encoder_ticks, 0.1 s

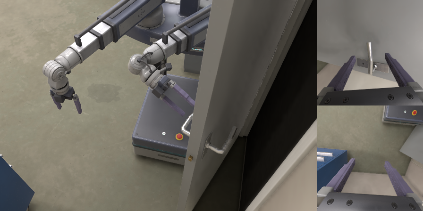R joints 24 48 80 0 -90 -24, 531 -385 884, 0 0 -100, 0 100 0, 80. L joints -36 25 44 -67 -103 11, 511 97 1033, 35 86 -37, 5 38 92, 80. Torso joints 633. Camera 1156 152 1974, -55 -14 -82, -24 97 0
2321,48,80,2047,1024,1775,80,1636,25,44,1280,873,2170,80,633

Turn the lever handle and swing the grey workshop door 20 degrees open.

2321,48,80,2048,1024,1775,80,1594,30,49,1257,830,2175,80,633
